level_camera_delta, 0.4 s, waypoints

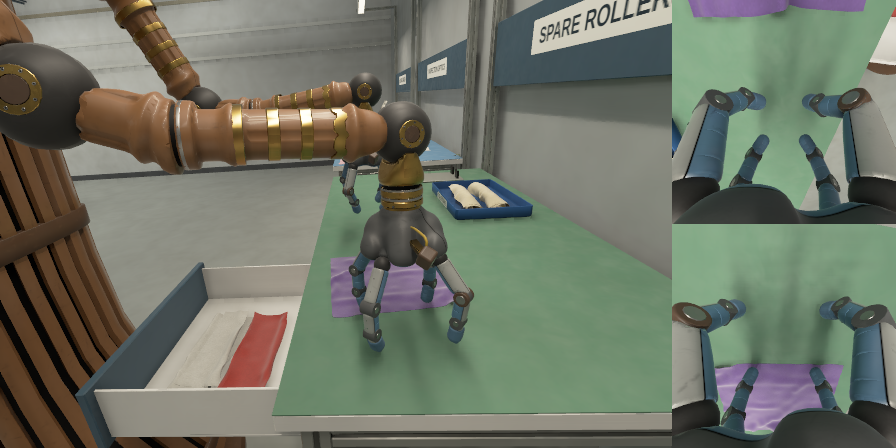R 87 334 472, 1 100 -4, -76 3 64, 139, tips 0 -82 180, 78 0 180, 0 77 180, -77 0 180. L 69 274 906, -1 100 5, -66 3 -75, 77, tips 0 48 179, 48 0 179, 0 -48 179, -48 0 179. Base. Camera 1186, -2 34 94, 100 7 0

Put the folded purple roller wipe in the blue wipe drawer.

R500496501500500500501t500502500i501500499m500501499r498500499 L497504477500499500501t500499500i499500500m500500500r501500500 B500500500
